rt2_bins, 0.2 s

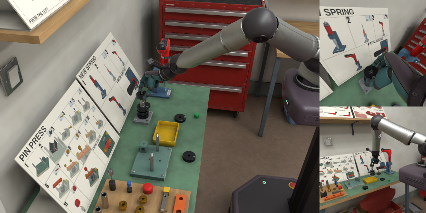R 713 -4 134, 41 24 -88, 50 -86 0, 28, tips 15 18 124, 15 77 125, 6 45 62, -10 43 56, -22 42 51. Camera 468 1112 895, 12 -80 -59, -99 -15 0

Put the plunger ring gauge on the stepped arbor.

0 128 128 118 128 128 128 221 128 128 128 128 128 128 128 128 128 128 128 128 128 128 128
